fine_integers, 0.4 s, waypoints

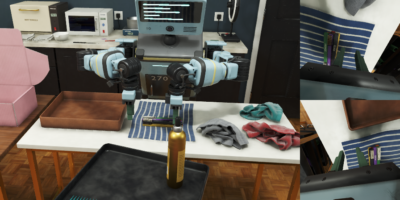R 597 -140 894, 0 1 -100, -100 0 0, 34. L 571 46 870, 0 0 -100, 100 0 0, 30. Base. Camera 1674 38 1477, -90 -8 -43, -9 100 1
59711,-14048,89430,-22138,22204,35,3423,57062,4597,86992,-22192,-22212,-56,3003,0,0,0

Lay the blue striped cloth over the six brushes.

61185,-9128,85685,-22096,22177,-20,3423,61561,6903,85123,-22175,-22190,-178,3303,-17,8,-1
